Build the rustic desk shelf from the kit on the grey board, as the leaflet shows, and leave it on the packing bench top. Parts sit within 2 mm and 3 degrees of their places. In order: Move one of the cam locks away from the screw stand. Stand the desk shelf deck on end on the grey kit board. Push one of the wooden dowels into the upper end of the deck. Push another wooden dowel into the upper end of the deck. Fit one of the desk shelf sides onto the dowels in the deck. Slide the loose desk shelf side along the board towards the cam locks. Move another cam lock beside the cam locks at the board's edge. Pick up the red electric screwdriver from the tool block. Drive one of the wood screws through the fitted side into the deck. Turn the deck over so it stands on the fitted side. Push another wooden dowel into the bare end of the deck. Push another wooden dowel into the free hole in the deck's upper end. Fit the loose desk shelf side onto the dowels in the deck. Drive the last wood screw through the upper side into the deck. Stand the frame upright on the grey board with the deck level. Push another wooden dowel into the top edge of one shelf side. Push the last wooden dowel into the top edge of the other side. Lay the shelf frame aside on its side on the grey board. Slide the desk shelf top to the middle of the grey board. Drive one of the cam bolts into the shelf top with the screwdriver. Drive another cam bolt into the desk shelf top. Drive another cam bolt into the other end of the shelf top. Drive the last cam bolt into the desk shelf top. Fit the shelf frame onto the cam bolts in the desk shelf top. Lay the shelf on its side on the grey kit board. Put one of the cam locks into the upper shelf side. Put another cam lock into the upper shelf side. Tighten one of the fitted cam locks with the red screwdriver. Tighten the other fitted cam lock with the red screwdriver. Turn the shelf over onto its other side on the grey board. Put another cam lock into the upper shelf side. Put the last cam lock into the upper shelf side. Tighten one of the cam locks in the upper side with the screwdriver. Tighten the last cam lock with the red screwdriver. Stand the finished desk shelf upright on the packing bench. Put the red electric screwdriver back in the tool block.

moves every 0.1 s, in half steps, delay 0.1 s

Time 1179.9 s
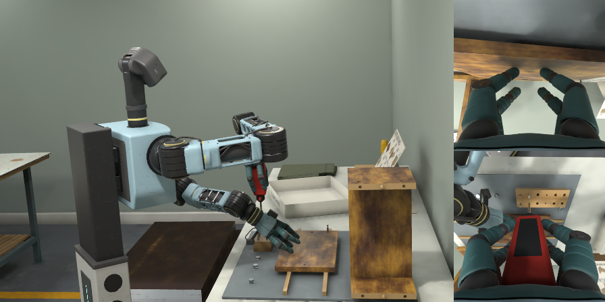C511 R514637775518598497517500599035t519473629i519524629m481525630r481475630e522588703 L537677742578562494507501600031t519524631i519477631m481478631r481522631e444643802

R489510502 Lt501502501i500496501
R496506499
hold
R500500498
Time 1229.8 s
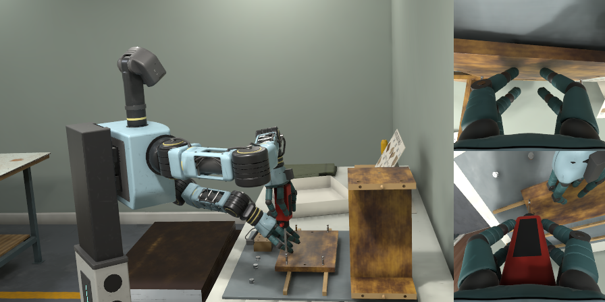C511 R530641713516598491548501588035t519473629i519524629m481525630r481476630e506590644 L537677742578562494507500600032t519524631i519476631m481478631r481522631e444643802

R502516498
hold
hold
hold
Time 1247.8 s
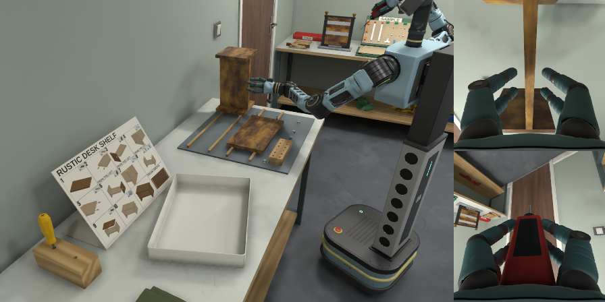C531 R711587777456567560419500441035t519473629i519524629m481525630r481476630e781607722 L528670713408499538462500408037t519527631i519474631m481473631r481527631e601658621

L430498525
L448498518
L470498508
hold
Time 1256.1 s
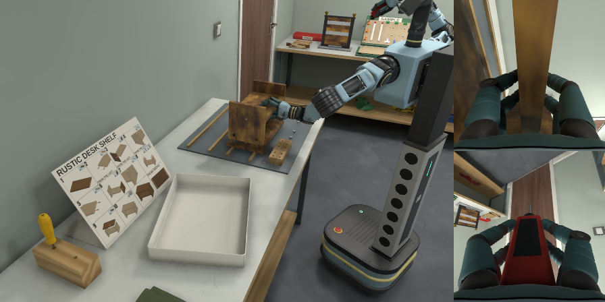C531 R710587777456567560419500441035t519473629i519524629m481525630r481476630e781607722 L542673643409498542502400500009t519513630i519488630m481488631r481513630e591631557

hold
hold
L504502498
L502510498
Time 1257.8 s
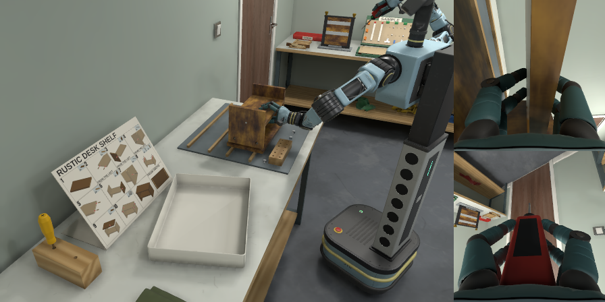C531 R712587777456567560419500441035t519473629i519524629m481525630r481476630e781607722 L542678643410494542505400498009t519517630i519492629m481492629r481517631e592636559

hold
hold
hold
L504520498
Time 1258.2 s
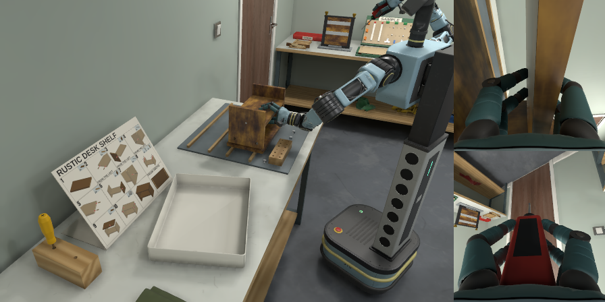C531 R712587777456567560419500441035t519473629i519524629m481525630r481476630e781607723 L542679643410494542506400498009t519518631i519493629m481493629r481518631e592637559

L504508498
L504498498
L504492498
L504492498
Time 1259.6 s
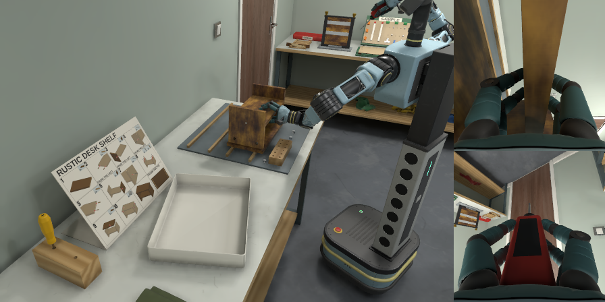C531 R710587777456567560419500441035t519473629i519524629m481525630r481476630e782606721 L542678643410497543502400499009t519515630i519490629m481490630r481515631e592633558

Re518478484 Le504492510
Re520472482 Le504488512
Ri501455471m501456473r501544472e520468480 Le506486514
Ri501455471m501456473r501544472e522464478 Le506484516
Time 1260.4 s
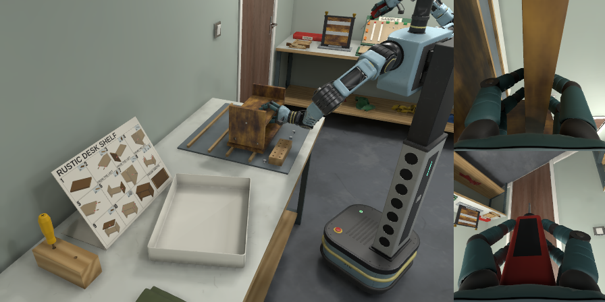C531 R710587777456567560419500441035t519473629i519524629m481525630r481476630e790595714 L542678643410497543503400499009t519515630i519490629m481490630r481515631e594628563

Ri501455471m501456473r501544472e518452476 Le510480520
Ri501455471m501456473r501544472e516454478 Le510480520
Ri501455471m501456473r501544472e514456480 Le512480520
Ri501455471m501456473r501544472e514456482 Le512480520
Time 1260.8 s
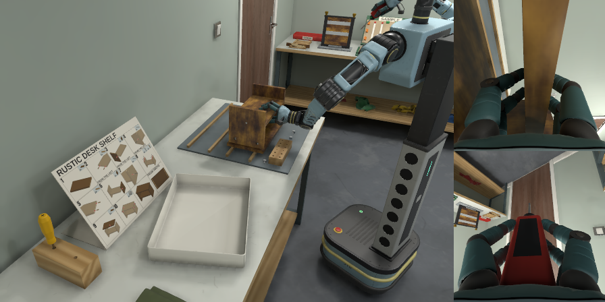C531 R710588777456567560419500441035t519473629i519524629m481525630r481476630e793587710 L542678643410497543503400499009t519515630i519490629m481490630r481515631e596624566

Ri501455471m501456473r501544472e512458482 Le512482520
Ri501455471m501456473r501544472e510462486 Le510484518
Ri501455471m501456473r501544472e508468488 Lt500467480i500542460m500544458e508484516
R502494496i501455471m501456473r501544472e504472492 L502496496e508486514
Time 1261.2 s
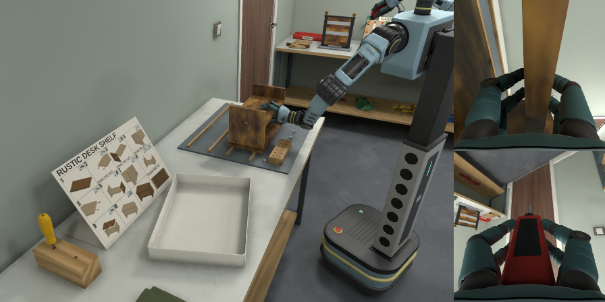C531 R710588777456567560419500441035t519473629i519524629m481525630r481476630e795580707 L542678643410497543503400499009t519515630i519490629m481490630r481515631e598622570

Ri501455471m501456473r501544472e504478494 Le508492510
Ri501455471m501456473r501544472
Ri501455471m501456473r501544472
Ri501455471m501456473r501544472
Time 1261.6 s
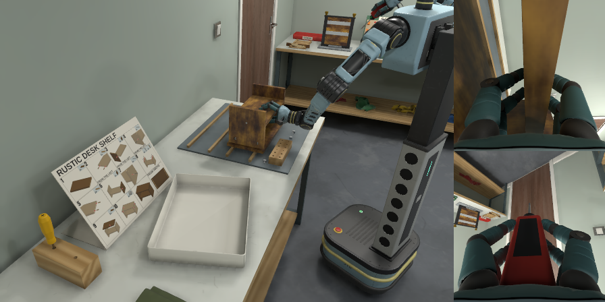C531 R710587777456567560419500441035t519473629i519524629m481525630r481476630e795578706 L542678643410497543503400499009t519515630i519490629m481490630r481515631e599621571

Ri501455471m501456473r501544472
Ri501455471m501456473r501544472
Ri501455471m501456473r501544472
Ri501455471m501456473r501544472
Ri501455471m501456473r501544472
Ri501455471m501456473r501544472 L502496498
Ri501455471m501456473r501544472 L502496500 B500500501
Ri501455471m501456473r501544472 L502496504i500542459m500544456r500453462 B501500503
Ri501455471m501456473r501544472 L504496506500502500500 B501499504
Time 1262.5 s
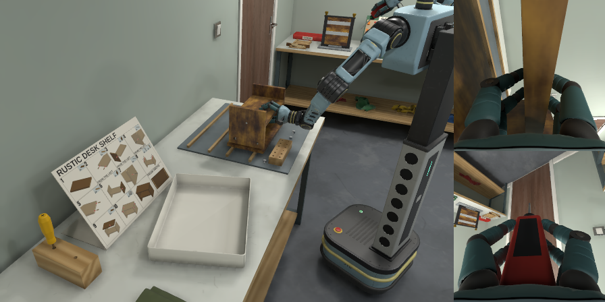C531 R710587777456567560419500441035t519473629i519524629m481525630r481476630e795578706 L542678643409498542502400499009t519515630i519490629m481490630r481515631e599621571

Ri501455471m501456473r501544472 L504496508 B501499505
Ri501455471m501456473r501544472 L504496510500504500500 B501499506
Ri501455471m501456473r501544472 L506496512502504500500 B502499508
Ri501455471m501456473r501544472 L506496514502504500500 B502499509
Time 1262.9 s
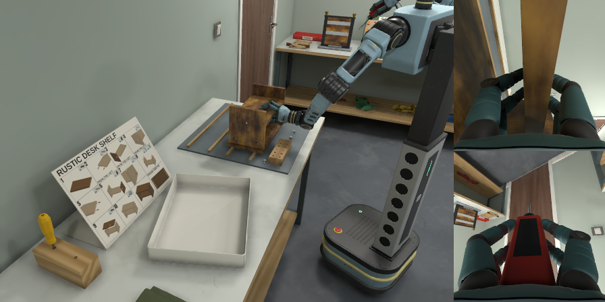C531 R707587778455567559420500439035t519473629i519524629m481525630r481476630e793578709 L542678643410498543502400499009t519515630i519490629m481490630r481515631e600621570

Ri501455471m501456473r501544472 L506496518500504500500 B502499510
Ri501455471m501456473r501544472 L506496520500506500500 B502499511
Ri501455471m501456473r501544472 L506496522500506500500 B502499512
Ri501455471m501456473r501544472 L508496524502506500500 B503498513
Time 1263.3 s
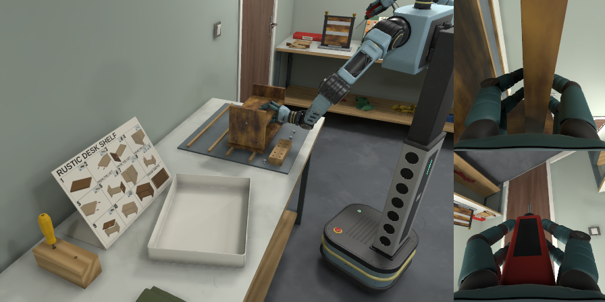C531 R702587779453567558422500437035t519473629i519524629m481525630r481476630e790578712 L542678643410497543503400499009t519515630i519490629m481490630r481515631e601622569

Ri501455471m501456473r501544472 L508496526502506500500 B503498515
Ri501455471m501456473r501544472 L508496528500508500500 B503498516
Ri501455471m501456473r501544472 L510496530500508500500t500467481i500543458r500453463 B503498516
Ri501455471m501456473r501544472 L510496532500508500500 B504498517
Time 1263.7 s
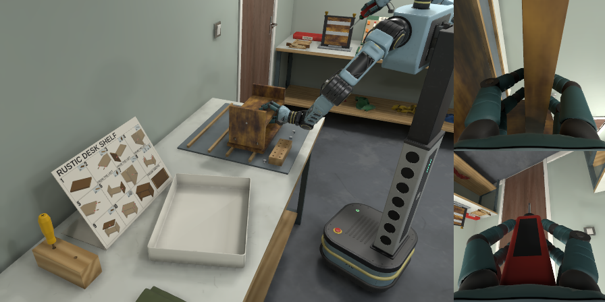C531 R695587781451567556425500434035t519473629i519524629m481525630r481476630e786578717 L542678643410497543503400499009t519515630i519490629m481490630r481515631e603623568

Ri501455471m501456473r501544472 L510496534502508500500 B504498518
Ri501455471m501456473r501544472 L510496538500508500500 B504498520
Ri501455471m501456473r501544472 L510496538500510498500 B504498520
Ri501455471m501456473r501544472 L512496540500510500500 B505498521
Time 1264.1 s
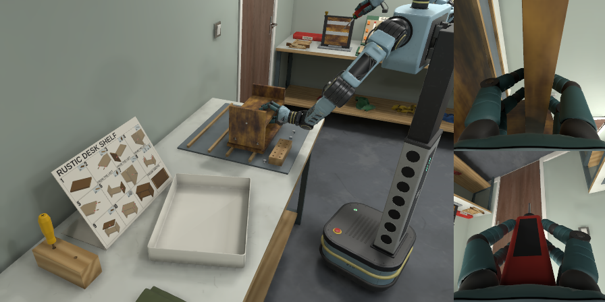C531 R686587782448567553429500430035t519473629i519524629m481525630r481476630e780578724 L542678642409497542503400499009t519515630i519490629m481490630r481515631e605624567

Rt499531487i501455471m501456473r501544472 L512496542502510500500 B505497521
Ri501455471m501456473r501544472 L512496542502510500500 B505497522
Ri501455471m501456473r501544472 L512496544500510500500e494504526 B504497523
Rt500531487i501455471m501456473r501544472 L514496546500512500500 B505497524
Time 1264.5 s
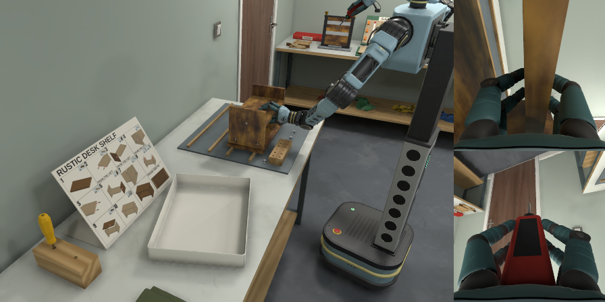C531 R675587782445567550433500425035t518473629i519524629m481525630r481476630e773578730 L542678642409497542503400499009t519515630i519490629m481490630r481515631e608625567

Ri501455471m501456473r501544472 L514496548500512500500 B505497524
Ri501455471m501456473r501544472 L516496548500512498500 B505497525
Ri501455471m501456473r501544472 L514496550500512498500 B505497525
Ri501455471m501456473r501544472 L516496550500512500500 B506497526
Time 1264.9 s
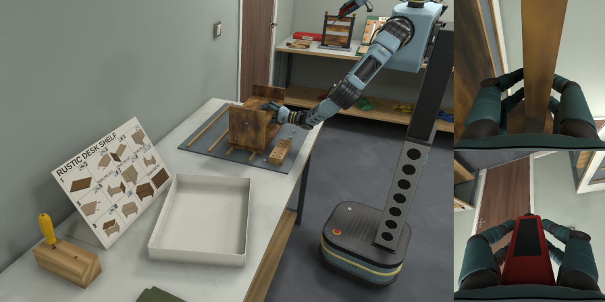C531 R663587782441567546439500421035t518473629i519524629m481525630r481476630e765577737 L542678642409498542502400499009t519515630i519490629m481490630r481515631e611626567

Ri501455471m501456473r501544472 L516496550502512500500t500468481i500542458m500544454 B506497526
Ri501455471m501456473r501544472 L516496552502512500500 B505497526
Ri501455471m501456473r501544472 L514496552500512500500 B505497526
L516496552500514500500i500543456 B506497526
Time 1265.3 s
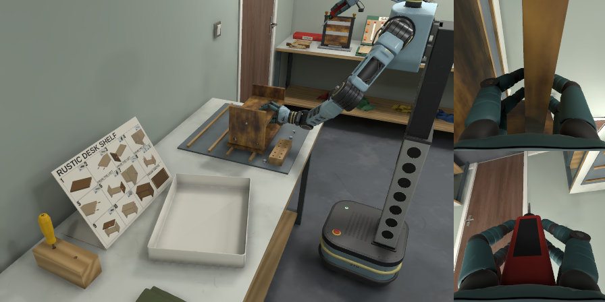C531 R651587782438567541445500417035t518473629i519524629m481525630r481476630e755577744 L542678642409497542502400499009t519515630i519490629m481490630r481515631e614628566

L516496552500514500500 B506497527
L516496552500514500500i500542458r500454464 B506497527
L514496552500512500500 B505497527
L516496552500512500500 B505497526
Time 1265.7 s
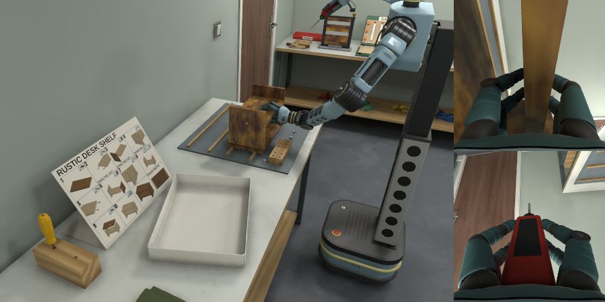C531 R638587780435567536451500413035t518473629i519524629m481525630r481476630e745577750 L542678642409497542503400500009t519515630i519490629m481490630r481515631e616629566

L516496552502512498500 B505497526
L516496552502512500500t500468482i500543457 B506497526
L516496552502514500500 B506497527
L516496552500514500500 B506497526
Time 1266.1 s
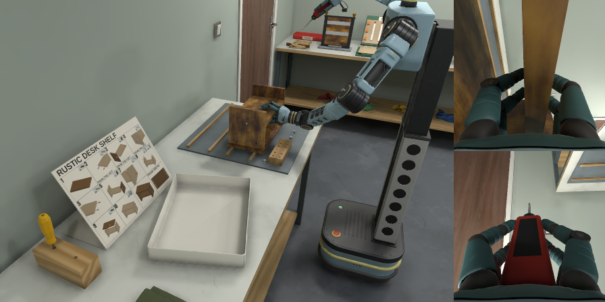C531 R625587777433567531458500409035t518473629i519524629m481525630r481476630e734577755 L542678642409497542503400499009t519515630i519490629m481490630r481515631e619630567

L514496550500512498500 B505497525
L514496548500512500500 B505497525
L514496548500512500500 B505497525
L514496548500512500500 B505497524
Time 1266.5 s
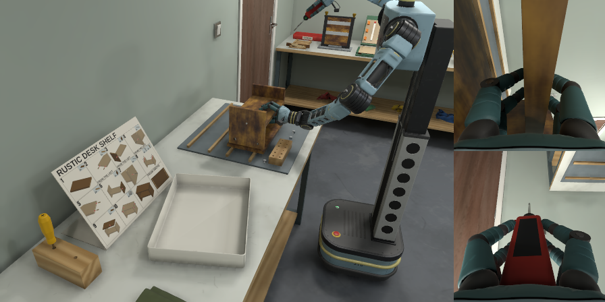C531 R614587773431567526465500406035t518473629i519524629m481525630r481476630e724577760 L542678642409497542503400499009t519515630i519490629m481490630r481515631e622631568

L514496546500512500500 B505497523
L514496546502512500500 B505497523
L514496544502510500500 B505497523
L514496542500510498500 B504497522
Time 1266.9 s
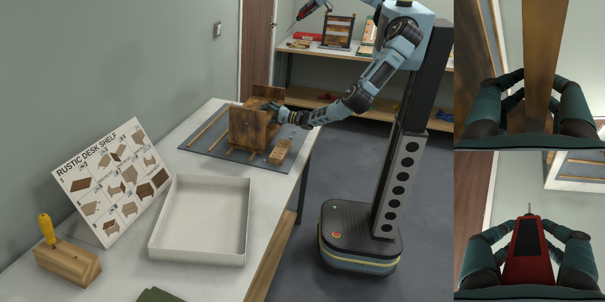C531 R603587769429567522471500404035t518473629i519524629m481525630r481476630e714577763 L542678642409497542503400499009t519515630i519490629m481490630r481515631e624631569

L512496540500510498500i500543455 B504498521
L512496538500510500500e488498522 B504498520
L512496536500510500500e488500522 B504498519
L512496534500508500500i500542457m500544453r500454465e490500520 B504498518
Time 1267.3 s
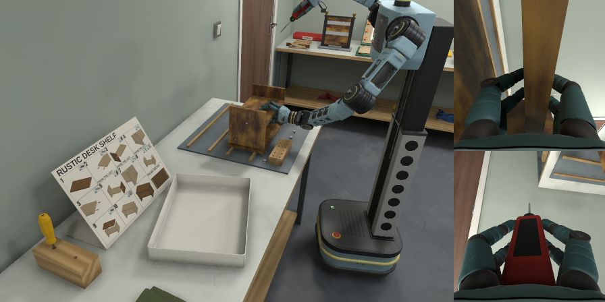C531 R594587765428567518477500403035t518473629i519524629m481525630r481476630e705577765 L542678642409497542503400499009t519515630i519490629m481490630r481515631e625631569

L512496534500508500500 B504498517
L510496532500508500500 B504498516
L510496530502508500500i500543456 B503498515
L510496528502508498500 B503498514
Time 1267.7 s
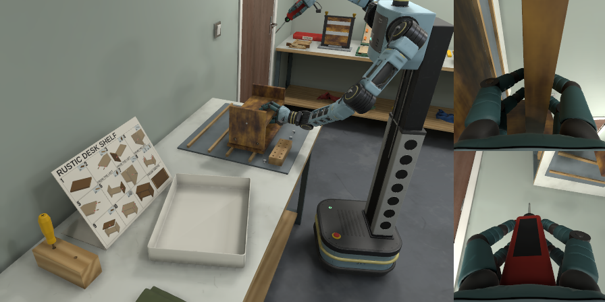C531 R587587762427567514481500402035t518473629i519524629m481525630r481476630e698577767 L542678642409497542503400499009t519515630i519490629m481491630r481515631e627631570

L508496526500506500500 B503498513
L508496524500506500500 B503498512
L508496522500506500500 B502499511
L508496520 B502499510
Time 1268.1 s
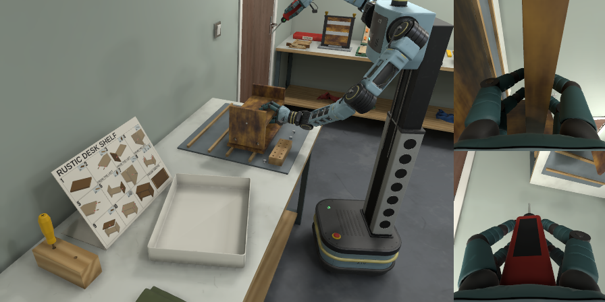C531 R582587759427567512485500401035t518473629i519524629m481525630r481476630e693577768 L542678643409497542503400499009t519515630i519490629m481491630r481515631e628632571

L508496516500504498500 B502499509
L506496514500504500500 B502499508
L506496512500504500500 B501499506
L504496508 B501499505
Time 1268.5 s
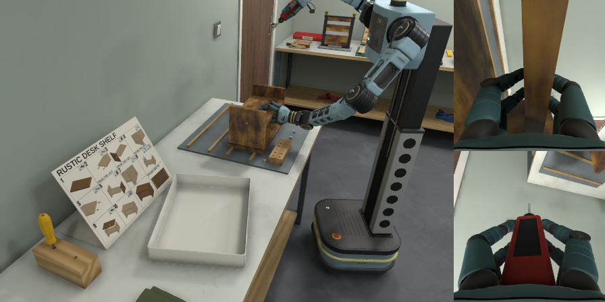C531 R579587757426567510487500401035t518473629i519524629m481525630r481476630e689577769 L542678643409497542503400499009t519515630i519490629m481491630r481515631e628632571

L504496506 B500500504
L504496504500502500500
B500500501
L504496498
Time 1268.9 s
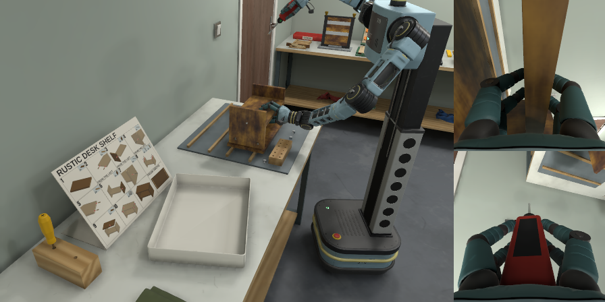C531 R578587756426567509488500401035t518473629i519524629m481525630r481476630e688577769 L542678643409497542503400499009t519515630i519490629m481491630r481515631e629632571

hold
hold
hold
L504480498
L502464498
